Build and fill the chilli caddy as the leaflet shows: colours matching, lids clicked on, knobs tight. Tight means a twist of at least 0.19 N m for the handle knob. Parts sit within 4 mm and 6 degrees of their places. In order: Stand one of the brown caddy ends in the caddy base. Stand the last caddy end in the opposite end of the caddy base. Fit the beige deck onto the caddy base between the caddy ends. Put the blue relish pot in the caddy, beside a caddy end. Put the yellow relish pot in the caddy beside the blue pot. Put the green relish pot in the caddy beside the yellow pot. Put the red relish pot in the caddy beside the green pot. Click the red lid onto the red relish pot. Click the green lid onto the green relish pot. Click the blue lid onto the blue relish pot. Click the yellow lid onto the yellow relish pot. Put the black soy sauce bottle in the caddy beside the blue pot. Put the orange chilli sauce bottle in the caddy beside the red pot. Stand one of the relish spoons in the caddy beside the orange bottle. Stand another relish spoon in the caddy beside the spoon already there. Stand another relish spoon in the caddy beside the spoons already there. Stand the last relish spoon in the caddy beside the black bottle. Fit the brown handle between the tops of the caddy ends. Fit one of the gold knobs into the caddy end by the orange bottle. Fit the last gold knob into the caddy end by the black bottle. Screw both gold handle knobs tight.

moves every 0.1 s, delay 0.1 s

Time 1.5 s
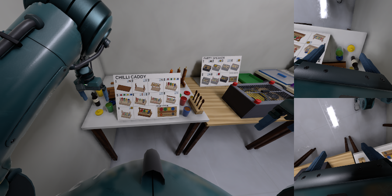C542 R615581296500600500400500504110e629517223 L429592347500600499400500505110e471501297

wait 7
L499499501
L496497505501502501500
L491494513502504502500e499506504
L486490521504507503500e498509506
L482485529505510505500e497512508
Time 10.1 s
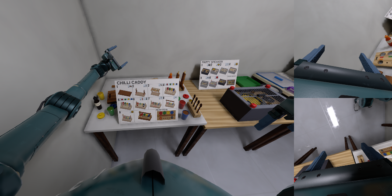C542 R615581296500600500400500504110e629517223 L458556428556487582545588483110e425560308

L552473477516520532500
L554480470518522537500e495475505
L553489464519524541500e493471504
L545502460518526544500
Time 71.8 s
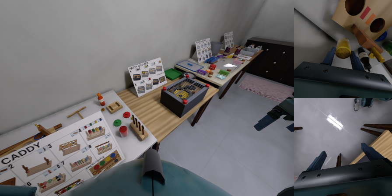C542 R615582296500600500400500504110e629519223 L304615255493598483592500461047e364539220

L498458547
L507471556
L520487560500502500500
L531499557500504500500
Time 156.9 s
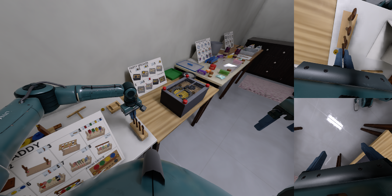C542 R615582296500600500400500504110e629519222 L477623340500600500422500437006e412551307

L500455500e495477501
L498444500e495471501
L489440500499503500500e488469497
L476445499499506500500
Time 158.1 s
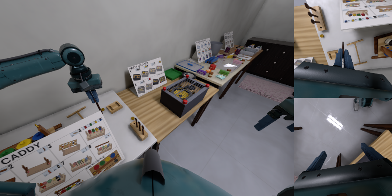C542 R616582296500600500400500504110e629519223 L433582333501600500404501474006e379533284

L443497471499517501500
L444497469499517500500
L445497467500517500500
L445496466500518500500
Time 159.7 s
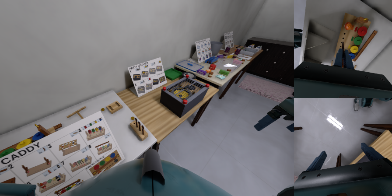C542 R615582296500600500400500504110e629519223 L344587276501600500424501565006e368540207

L491546495500503501500e501506499
L498533499
L501517501
L501506500
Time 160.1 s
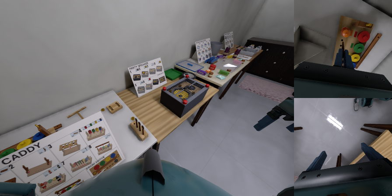C542 R615582296500600500400500504110e629519223 L340605274500600499427500568006e369542205

hold
hold
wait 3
L501508499
L502515497
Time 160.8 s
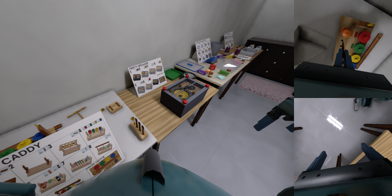C542 R615582296500600500400500504110e629519223 L341606274500600500427500568006e369542205

L502518497
L501518499
L500522500
L500527500
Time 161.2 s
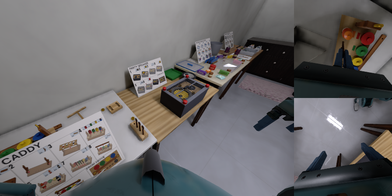C542 R615582296500600500400500504110e629519223 L341614273500600500427500568006e368542206

L500528500
L500525500e498505506
L500515500
hold
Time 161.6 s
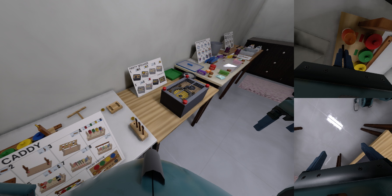C542 R615582296500600500400500504110e629519223 L341625273500600499427501568006e368543208

hold
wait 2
L500500499500500500522
hold
L500500500
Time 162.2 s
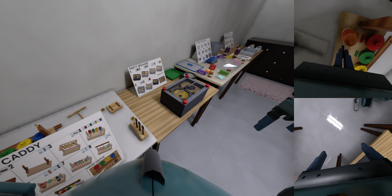C542 R615582296500600500400500504110e629519223 L341625273500600500427500568013e368543208

hold
hold
hold
hold
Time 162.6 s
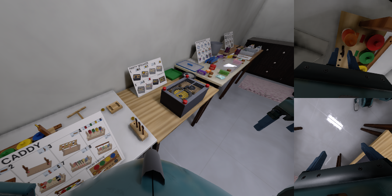C542 R615582296500600500400500504110e629519223 L341625273500600500427500568028e368543208

hold
hold
L500498500
L500487500
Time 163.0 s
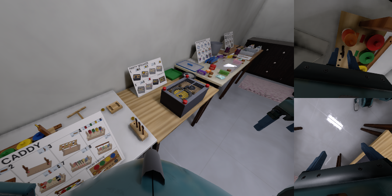C542 R615582296500600500400500504110e629519223 L341625273500600500427500568028e368543208

L502472501500498500500
L510457507500491500500
L520449513499484500506e501498497
L532453522499477500500e498500504
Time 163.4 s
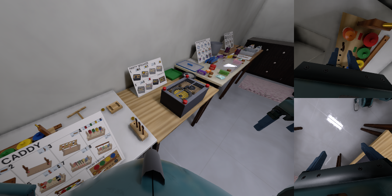C542 R615582296500600500400500504110e629519223 L343614274500600500423500564028e369541206

L543463529500472500500e495501512
L551475534500469499500
L554483536500467499500
L556490536499466499500
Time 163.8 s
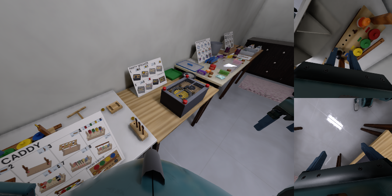C542 R615582296500600500400500504110e629519223 L360597285499600500405500531034e367541210

L556494537500466500500
L556495537500466500500
L556495537500467499500
L556495536500469499500
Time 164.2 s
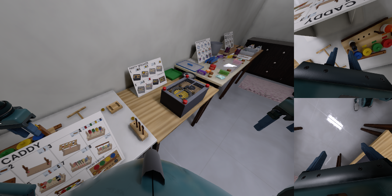C542 R615582296500600500400500504110e629519223 L386594302499600499403499476034e362538235

L556496536500471500500
L557496535500476500500
Re500500499 L557496535501482500500e516493561
L557497534501490499500
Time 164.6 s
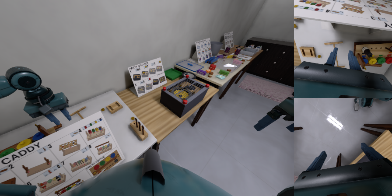C542 R615582296500600500400500504110e629519223 L410592317500600498418499442034e367537261

L557497534
L557500533
L558502531500500500500
L560507526e541497549
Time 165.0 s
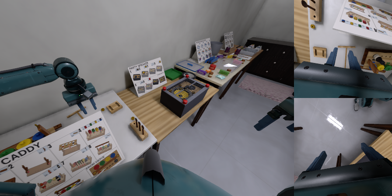C542 R615582296500600500400500504110e629519223 L435592331500600499422499437034e380535285

L561514520
L560522511
L558529502
L555534496
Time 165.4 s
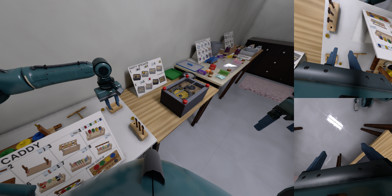C542 R615582296500600500400500504110e629519223 L457597337500600498422499437034e394536298

L552535492e539514521
L541529492e532511515
L528521494e523512509
L514512497e511508504
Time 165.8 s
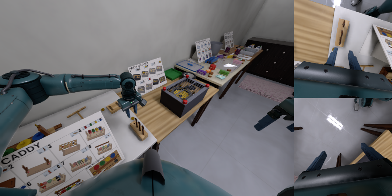C542 R615582296500600500400500504110e629519223 L480611334500600499422499437034e412543308

L505504499
hold
hold
hold
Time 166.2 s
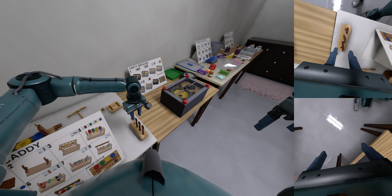C542 R615582296500600500400500504110e629519223 L483613334500600499422499437034e414543308

L498513501
L497525502501500500500
L497528502
L499523501
